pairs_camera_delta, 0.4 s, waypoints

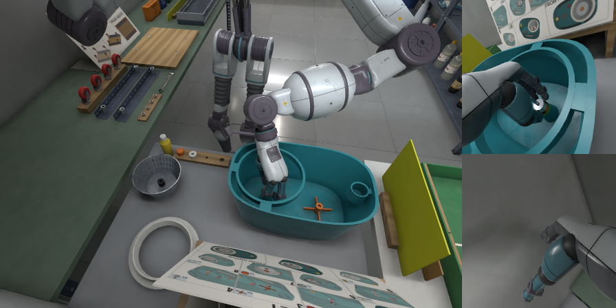R -293 -315 224, 31 93 -20, -92 24 -30, 119, tips 21 -14 152, 30 130 154, 6 130 155. L 114 105 763, 0 64 77, -46 -68 57, 23, tips 11 -36 153, 43 -73 155, 14 -85 154. Camera 749, -2 -63 -78

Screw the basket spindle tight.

R: position x=+0 y=+0 z=+0 thumb thumb_x=+0 thumb_y=+0 thumb_z=+0 | L: position x=+0 y=+0 z=+0 grip=-1 thumb thumb_x=+17 thumb_y=-2 thumb_z=+0 index index_x=-13 index_y=-10 index_z=+0 middle middle_x=-14 middle_y=+10 middle_z=+0
